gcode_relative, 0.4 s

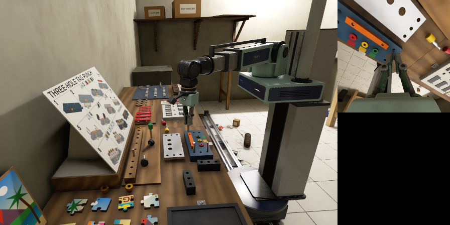R 535 309 85, 0 0 -100, 64 -76 0, 6. Base. Camera 648 1079 443, -3 -93 -37, -100 5 -3

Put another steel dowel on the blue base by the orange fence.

G91 G1 X-0.1 Y-0.1 Z-7.4 A0.0 B0.0 C0.0 S0.0
